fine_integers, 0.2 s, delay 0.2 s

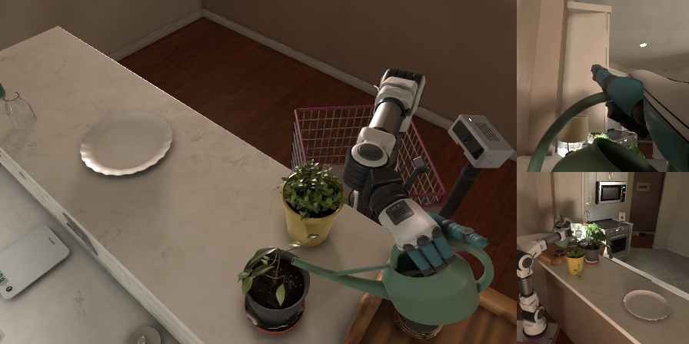R 768 -205 284, 74 49 -46, 63 -27 73, 0, tips 65 95 79, 23 44 58, 5 45 54, -12 43 53. Camera 1027 -514 840, -66 4 -75, 7 100 0
76844,-20544,28389,18121,17598,15119,0,6519,9516,7918,2287,4376,5792,485,4455,5436,-1189,4312,5264

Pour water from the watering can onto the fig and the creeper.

71788,-22329,34044,18830,16188,13819,0,6477,9535,7929,2331,4548,5557,489,4625,5221,-1219,4475,5174
